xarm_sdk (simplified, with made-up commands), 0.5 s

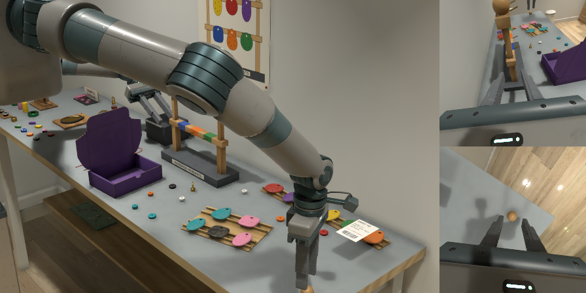R 432 -648 56, 0 0 -100, -87 -49 -1, 47. L 564 230 127, 10 -86 -50, -99 -12 0, 42. Base. Camera -296 -1435 826, 50 77 -40, 83 -55 -2
right.set_servo_cartesian([432.3, -647.7, 55.8, -179.7, 0.1, -60.3])
right.set_gripper_position(311)
left.set_servo_cartesian([564.5, 229.8, 127.0, 179.7, -59.9, -83.1])
left.set_gripper_position(280)
base.move(0.0, 0.0, 0.0)

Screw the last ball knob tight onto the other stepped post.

right.set_servo_cartesian([435.4, -648.8, 19.2, -180.1, -0.1, -59.9])
left.set_servo_cartesian([564.5, 229.9, 127.0, 179.7, -60.0, -83.0])
base.move(0.1, -0.1, 0.0)
